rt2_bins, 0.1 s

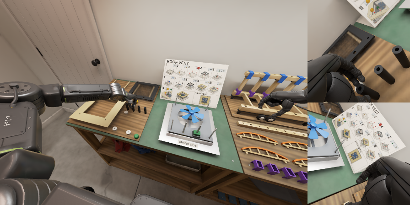R 541 -362 226, -1 0 -100, 82 58 0, 24, tips 13 14 105, 13 65 106, 5 37 62, -8 33 56, -18 32 50. L 571 286 60, -1 0 -100, -99 13 1, 24, tips 13 -22 104, 20 -57 105, 5 -58 105, -8 -34 55, -18 -33 50. Base. Camera 134 21 542, 71 19 -68, 26 -97 0

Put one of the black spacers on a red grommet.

0 128 128 128 128 128 128 178 128 128 128 128 128 128 128 128 128 128 128 128 128 128 128 128 128 128 128 128 128 183 128 128 128 128 128 128 128 128 128 128 128 128 128 128 128 128 128 128
